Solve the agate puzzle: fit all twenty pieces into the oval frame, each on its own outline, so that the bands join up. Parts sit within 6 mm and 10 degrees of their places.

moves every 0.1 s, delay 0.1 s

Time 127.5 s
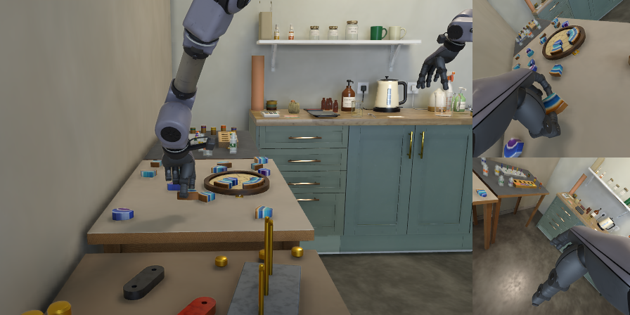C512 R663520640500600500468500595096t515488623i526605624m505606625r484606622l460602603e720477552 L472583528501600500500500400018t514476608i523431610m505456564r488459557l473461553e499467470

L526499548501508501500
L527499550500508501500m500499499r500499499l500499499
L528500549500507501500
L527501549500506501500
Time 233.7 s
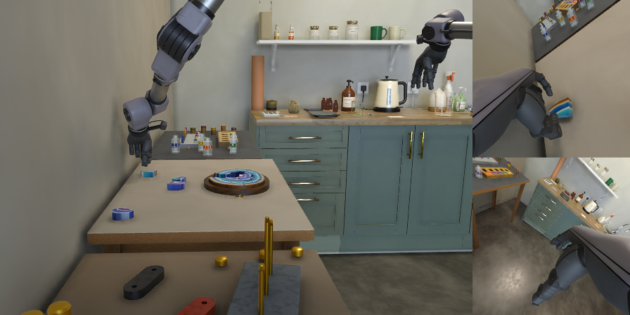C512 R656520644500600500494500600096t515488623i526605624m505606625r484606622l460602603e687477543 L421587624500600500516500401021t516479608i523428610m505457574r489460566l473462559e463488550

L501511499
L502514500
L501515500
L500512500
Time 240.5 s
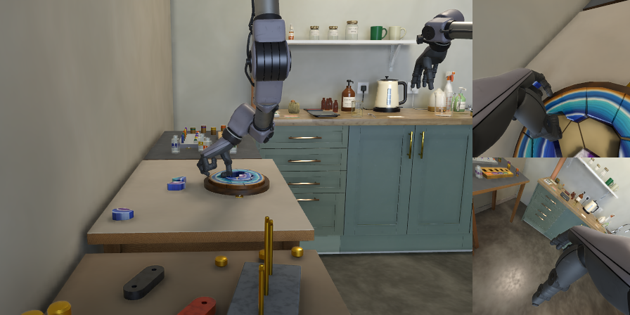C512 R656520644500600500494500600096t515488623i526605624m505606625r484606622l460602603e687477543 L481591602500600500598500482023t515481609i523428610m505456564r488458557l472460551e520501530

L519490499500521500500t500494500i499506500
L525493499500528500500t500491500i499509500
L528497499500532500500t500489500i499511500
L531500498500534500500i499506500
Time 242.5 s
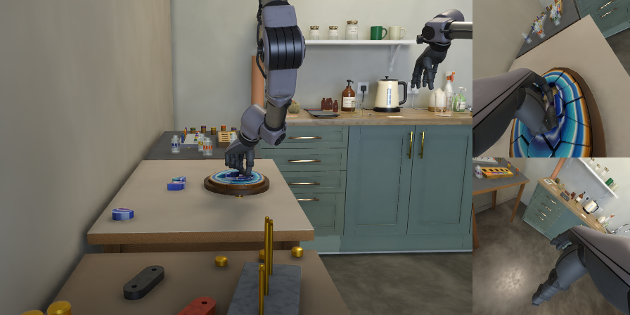C512 R656520644500600500494500600096t515488623i526605624m505606625r484606622l460602603e687477543 L504590602500600500549500413000t516464608i522442609m505456574r489460566l473462559e526494517

hold
hold
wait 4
L501500500500499500500
L501501499
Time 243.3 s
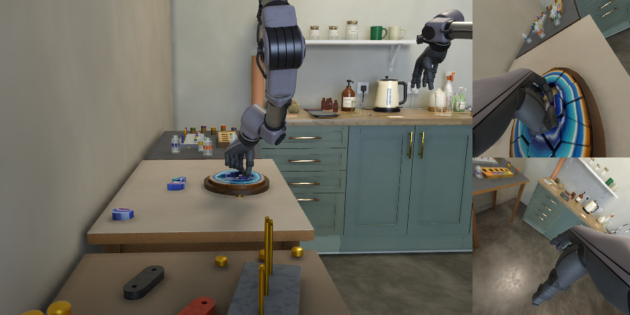C512 R656520644500600500494500600096t515488623i526605624m505606625r484606622l460602603e687477543 L504590602500600500549500413000t516464608i522442609m505456574r489460566l473462559e526494517

L501502499500498500500
L501502499
Lt500501501
hold
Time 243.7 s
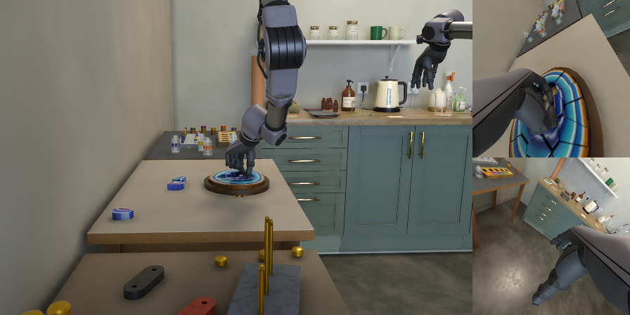C512 R656520644500600500494500600096t515488623i526605624m505606625r484606622l460602603e687477543 L504590602500600500551500414000t516464608i522442609m505456574r489460566l473462559e526494517

Li500500501
hold
L500500500t499504502i500497501
L500497499t500508502i501493501
L500494499t500513501i501488500
L500490500t500511501
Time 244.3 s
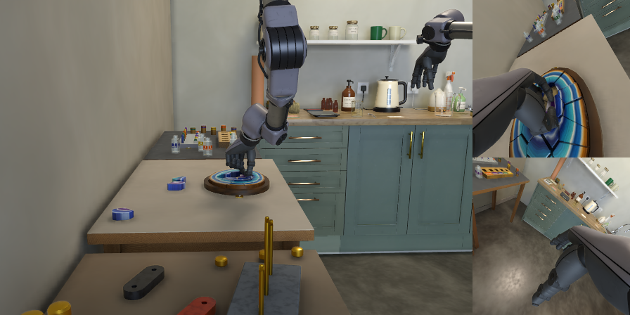C512 R656520644500600500494500600096t515488623i526605624m505606625r484606622l460602603e687477543 L504589601500600500551500414007t515469610i522438610m505456574r489460566l473462559e527493516

L500488500t500505499i500495499
L500488500t500500499i500499500
L500490500
L500495500
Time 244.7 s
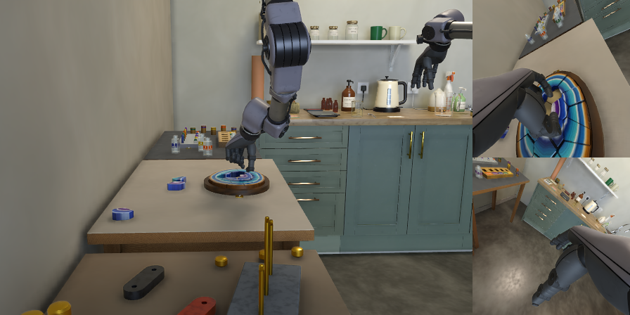C512 R656520644500600500494500600096t515488623i526605624m505606625r484606622l460602603e687477543 L504585601500600500551500414018t515477609i523431609m505456574r489460566l473462559e529492514

hold
hold
L494500495500495500500t500502500i500499500
L487500487500489500500t500505500i501495500
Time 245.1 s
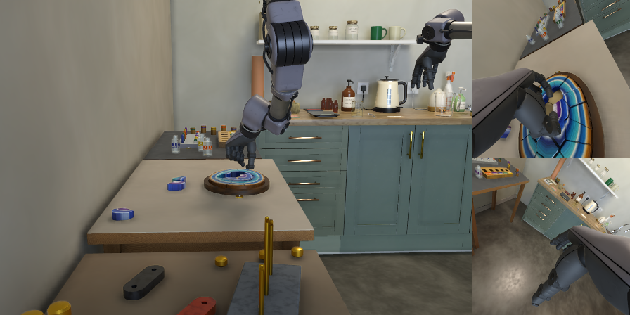C512 R656520644500600500494500600096t515488623i526605624m505606625r484606622l460602603e687477543 L504584601500600500551500414017t515476609i523431610m505456574r489460566l473462559e530492514

L479500477500483500500t500509501i501492500
L474500470500478500500t500507500i501493500
L469501466500475501500
L467501464500473501500
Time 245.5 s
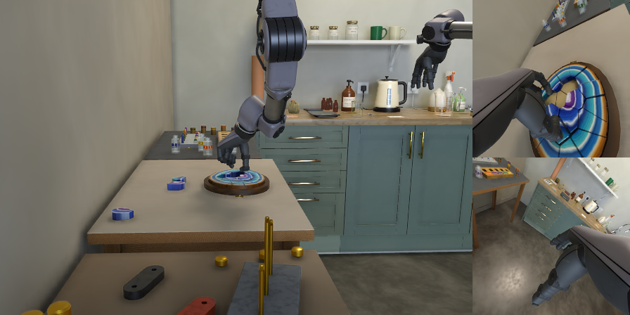C512 R656520644500600500494500600096t515488623i526605624m505606625r484606622l460602603e687477543 L496584592501600500570500429028t515483609i524424610m505456574r489460566l473462559e525489509

L466500464500473500500t500501500
L467500464500473500500
L467501464499473500500
L467501464499473500500
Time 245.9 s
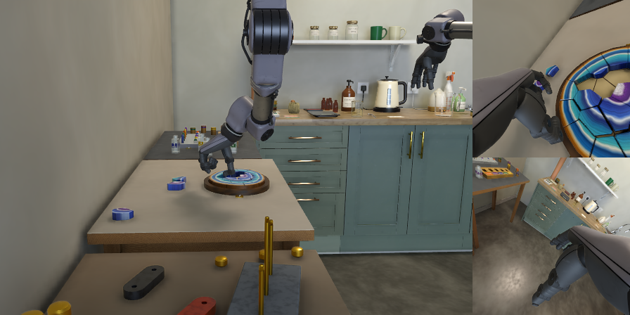C512 R656520644500600500494500600096t515488623i526605624m505606625r484606622l460602603e687477543 L482584576500600501593500462030t515485609i524423610m505456574r489460566l473462559e517485504

L467501464499473501500
L467501463499472501500
L467501464500473500500
L467500464499473500500
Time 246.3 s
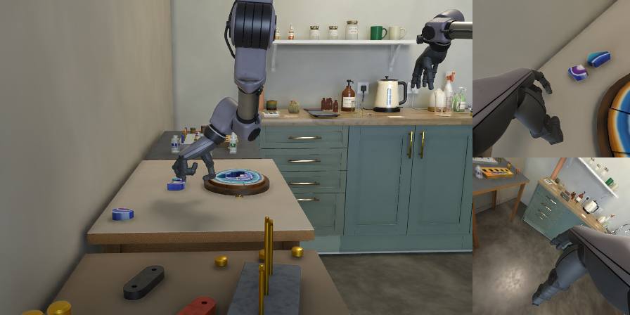C512 R656520644500600500494500600096t515488623i526605624m505606625r484606622l460602603e687477543 L467584560500600500600500503030t515485609i524423610m505456574r489460566l473462559e508483501

L467500463499473500500
L467501464499472500500
L466501463499472500500
L466501463499472500500
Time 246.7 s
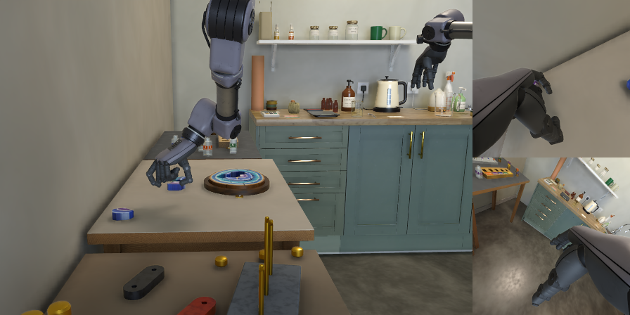C512 R656520644500600500494500600096t515488623i526605624m505606625r484606622l460602603e687477543 L453584544500600500591500542030t515485609i524423610m505456574r489460566l473462559e495479500

L467501464499473500500
L468501465499474500500
L470502467500476500500
L473503470500478500500
